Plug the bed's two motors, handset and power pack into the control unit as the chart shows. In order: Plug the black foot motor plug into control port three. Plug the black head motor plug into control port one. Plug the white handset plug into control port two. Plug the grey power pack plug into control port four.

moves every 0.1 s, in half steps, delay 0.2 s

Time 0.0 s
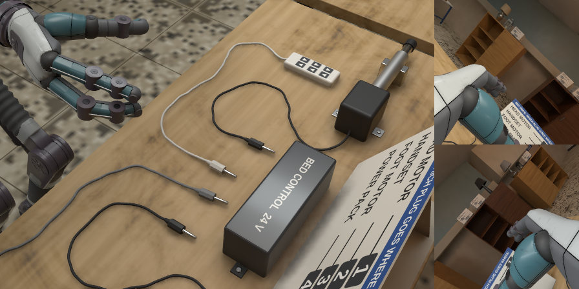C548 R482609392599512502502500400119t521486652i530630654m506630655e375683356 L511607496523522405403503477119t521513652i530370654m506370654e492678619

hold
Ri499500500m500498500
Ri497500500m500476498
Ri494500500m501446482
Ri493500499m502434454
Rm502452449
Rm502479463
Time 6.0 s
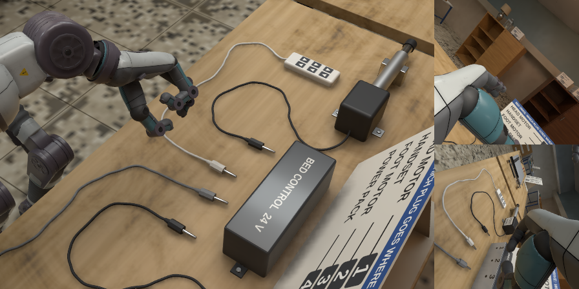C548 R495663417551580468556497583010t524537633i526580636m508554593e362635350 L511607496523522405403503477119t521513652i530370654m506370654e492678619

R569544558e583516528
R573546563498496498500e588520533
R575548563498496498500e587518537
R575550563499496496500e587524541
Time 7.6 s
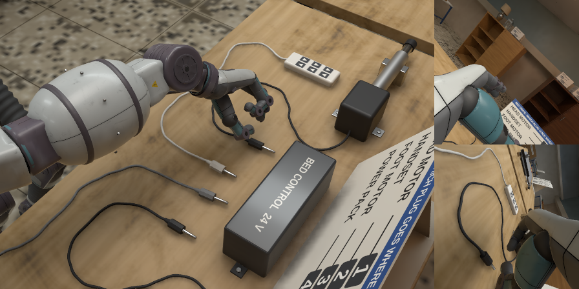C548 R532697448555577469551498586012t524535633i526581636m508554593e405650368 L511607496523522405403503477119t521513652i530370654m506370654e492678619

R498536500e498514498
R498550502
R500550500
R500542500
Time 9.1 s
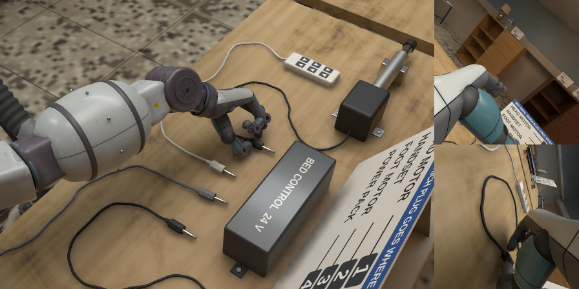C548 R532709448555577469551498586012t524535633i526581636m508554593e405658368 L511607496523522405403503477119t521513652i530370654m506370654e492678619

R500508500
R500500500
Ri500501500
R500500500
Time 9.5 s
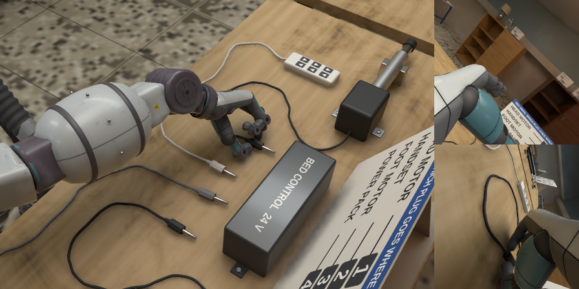C548 R532710448555577469551498586012t524535633i526581635m508554593e405658368 L511607496523522405403503477119t521513652i530370654m506370654e492678619

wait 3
R500502500
R500504500
hold
hold
Rt500503500i500496500
Rt500505500i500495500
hold
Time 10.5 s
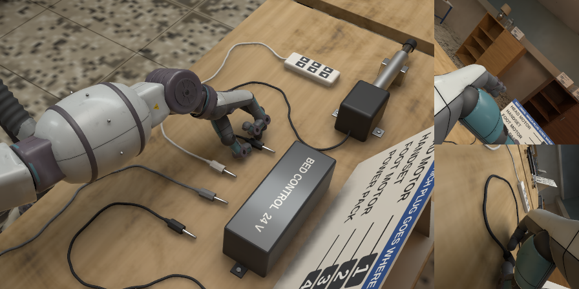C548 R532710448555577469551498586013t524535633i526582635m508554593e405658368 L511607496523522405403503477119t521513652i530370654m506370654e492678619

Ri501495500
Ri501495500
Rt500501500i501495500
Rt500502500i500495500
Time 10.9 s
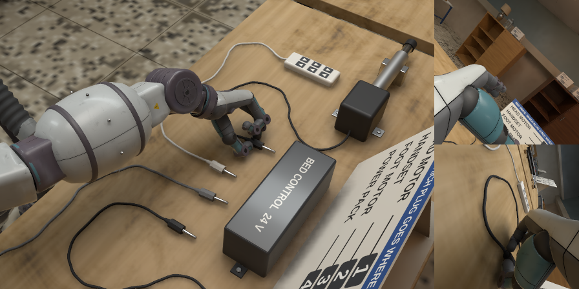C548 R532710448555577469551498586006t524539633i526578635m508554593e405659368 L511607496523522405403503477119t521513652i530370654m506370654e492678619

Rt500502498i500496498m500500499
Rt501510494i502490494m500500496
Rt503518491i504483490
R500496498t503520490i504482489m500500496
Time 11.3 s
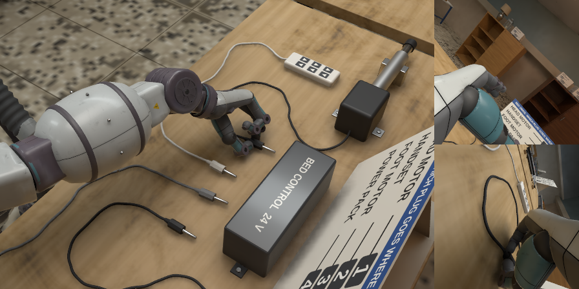C548 R532710448555577469551498586004t524540633i527574636m508554593e405658368 L511607496523522405403503477119t521513652i530370654m506370654e492678619

R498486500t503520490i503480489m500500496
R495470493m500500496
R489454482t503517492i504483491m500500496
R478454460t502513494i503486493m500500496
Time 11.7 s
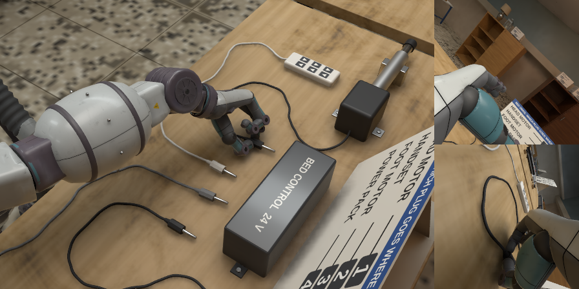C548 R532709448555578469552498586003t524541633i527574635m508554588e405658368 L511607496523522405403503477119t521513652i530370654m506370654e492678619

R462466437500502500500t502509496i501490495m500500496e445474463
R451482419502504502500i498490494m500500496e427480453
R446492410502506502500m500500496e422488455
R446500410502506502500t502512494i501488493m500501497e422494459
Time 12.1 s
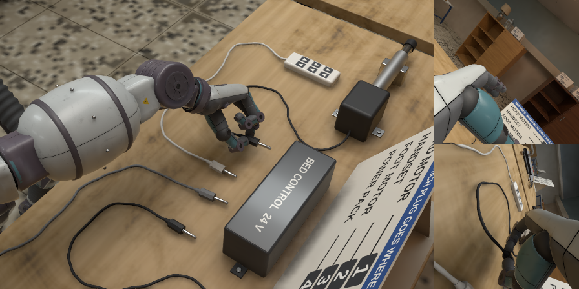C548 R528701441555577468552498585002t524542633i529574636m508555583e398653363 L511607496523522405403503477119t521513652i530370654m506370654e492678619

R450504411502506502500i502488494e419498460
R465502417t502509496i502491496e434496471
R486504427500504502500t502512495i502489494
R505504444t501509496i501491495
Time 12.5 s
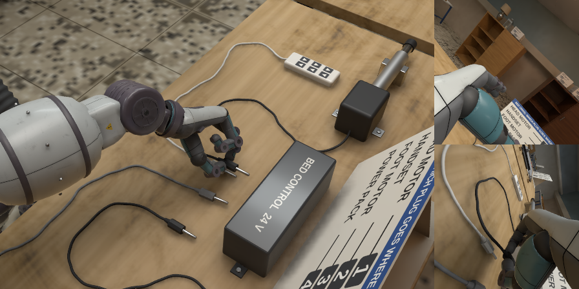C548 R517700423553578467555497583003t524541633i527573635m509555579e382651355 L511607496523522405403503477119t521513652i530370654m506370654e492678619

R518506464500502502500
R517504483
hold
R502500500
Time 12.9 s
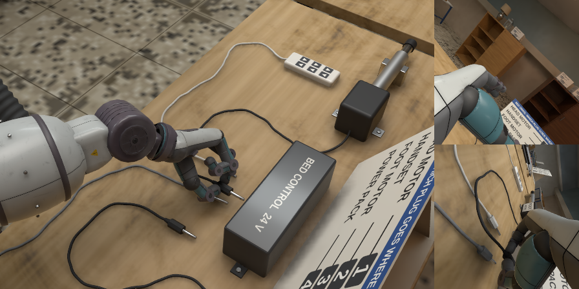C548 R516701411552579466557498582003t524541633i527573635m508556578e376651352 L511607496523522405403503477119t521513652i530370654m506370654e492678619

R500498502
hold
hold
R504500499
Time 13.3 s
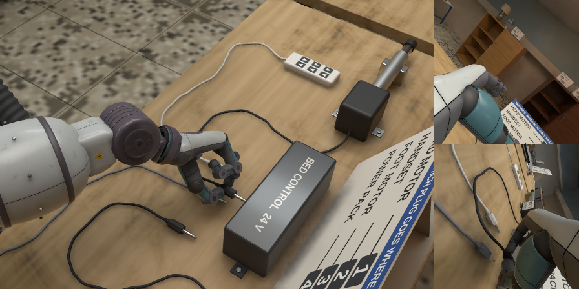C548 R517701410552579466557498582003t524541633i527573635m508556578e377652353 L511607496523522405403503477119t521513652i530370654m506370654e492678619

R509500497498500498500
R511500498
R509500495
R507498495
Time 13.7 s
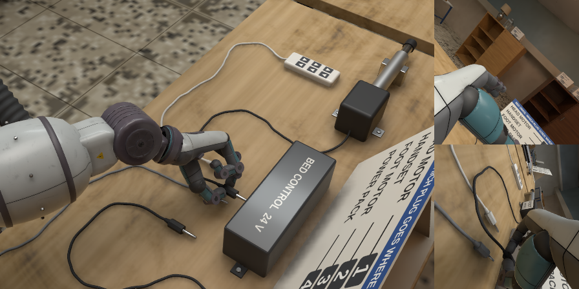C548 R518701410552578466557498582003t524541633i527573635m508556578e377652353 L511607496523522405403503477119t521513652i530370654m506370654e492678619

R507500495
R507500495
R507500495
hold
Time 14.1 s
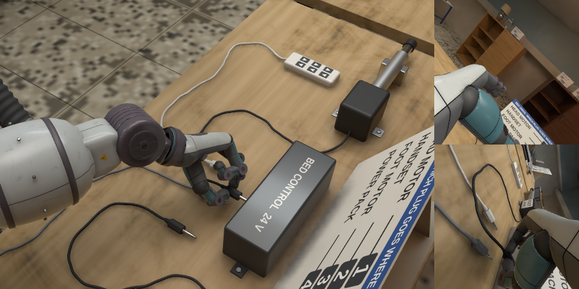C548 R520701409552578466557498582003t524541633i527573635m509556578e378652353 L511607496523522405403503477119t521513652i530370654m506370654e492678619

hold
hold
R505500497t501511495i502489494
R509500495
R513500494t502513495i503487494
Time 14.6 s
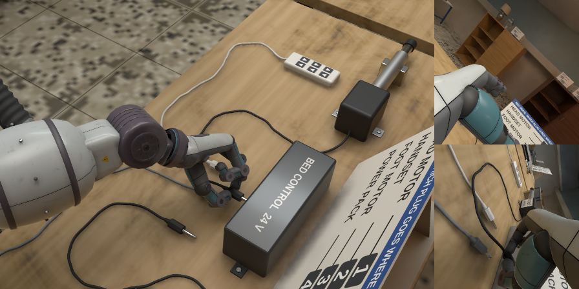C548 R520701408552578466557498582003t524541633i527573635m508556578e379652353 L511607496523522405403503477119t521513652i530370654m506370654e492678619

R513500492t502516493i503485492
R514502490t501519491i503483490
R510504491t502521489i503481488
R507502493t502524487i504479487
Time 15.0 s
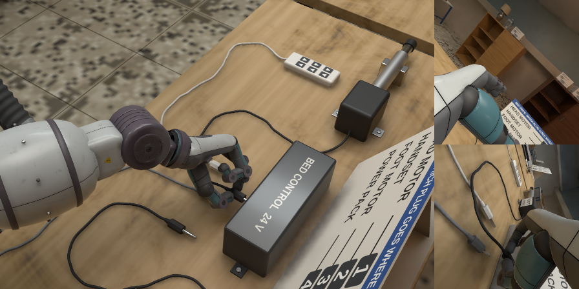C548 R522701407552578466557498582003t525541633i528573635m509556578e380652354 L511607496523522405403503477119t521513652i530370654m506370654e492678619

R510504491t502526485i505476485
R512504490t503527485i505475484e508494503
R512504490t502527485
R514504488
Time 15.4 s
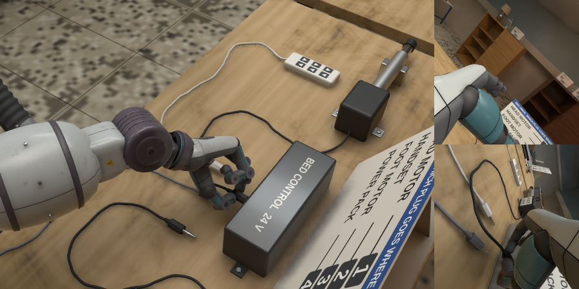C548 R523701407553578466557498582003t526541633i528573635m508556578e380652354 L511606496523522405403503477119t521513652i530370654m506370654e492678619

R514504486
R516504487
R514506488
R512504488
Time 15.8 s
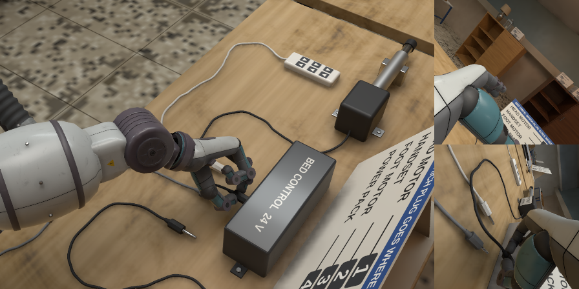C548 R523701406553578466557498582003t526541634i527573635m508556578e381652354 L511606496523522405403503477119t521513652i530370654m506370654e492678619

R514504488
R514506488
R514506488
R517506485
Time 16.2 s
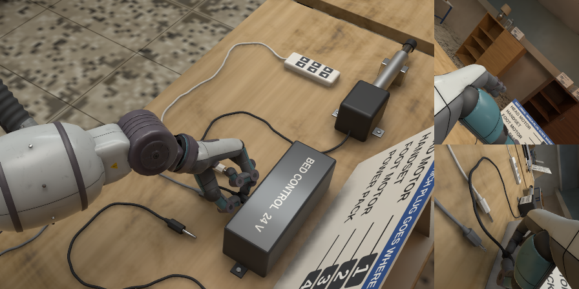C548 R525701405553578466556498582003t526540634i527573635m508556578e381652354 L511606496523522405403503477119t521513652i530370654m506370654e492678619

R521506483
hold
hold
hold
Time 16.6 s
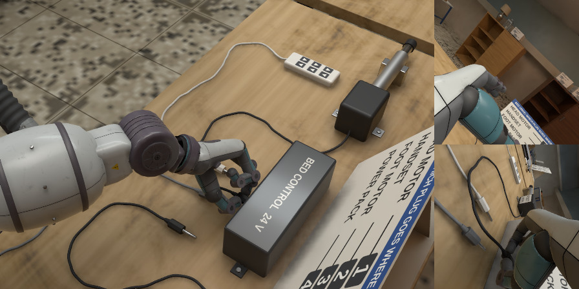C548 R525701405553578466556498583003t527540633i527573635m508556578e382652355 L510606496523522405403503477119t521513652i530370654m506370654e492678619

hold
R509506493
R502504498
R500504502
R497504504
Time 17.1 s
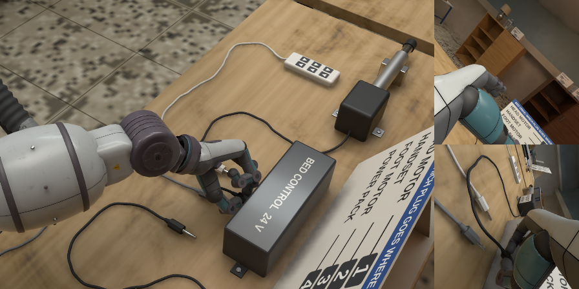C548 R526701405553578466556498582003t527540633i527573635m508556578e382652355 L511606496523522405403503477119t521513652i530370654m506370654e492678619

hold
hold
hold
hold
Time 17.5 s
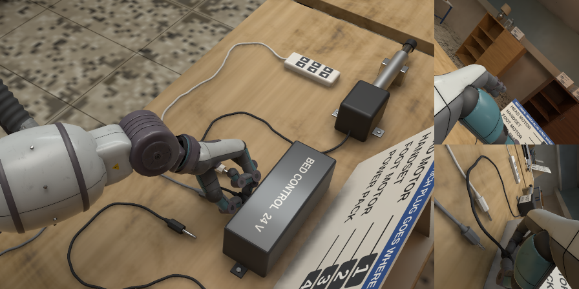C548 R525701405553578466557498582003t527541634i527573636m508556578e381652354 L511607496523522405403503477119t521513652i530370654m506370654e492678619

R500500500
hold
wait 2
Rt501517492i504484491
R500502502t500503499i501497499
